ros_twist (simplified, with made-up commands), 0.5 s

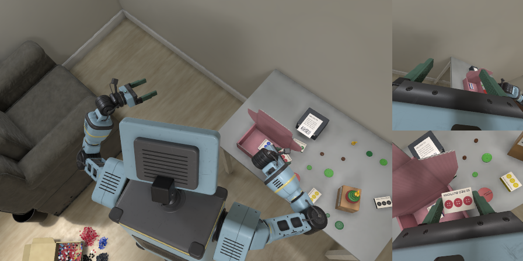R 440 -308 149, 44 -38 -81, -65 -76 1, 68. L 461 341 431, 78 -58 -25, -48 -80 35, 110. Base. Camera -34 -307 1689, 27 27 -92, 38 -91 -15

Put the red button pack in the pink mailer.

right_twist: {linear: {x: 0.083, y: 0.197, z: -0.046}, angular: {x: 0.00, y: 0.01, z: 0.62}}
right_gripper: {position: 0.063}
left_twist: {linear: {x: 0.000, y: 0.000, z: 0.000}, angular: {x: 0.00, y: 0.00, z: 0.00}}
left_gripper: {position: 0.110}
cmd_vel: {linear: {x: 0.000, y: 0.000}, angular: {z: 0.000}}
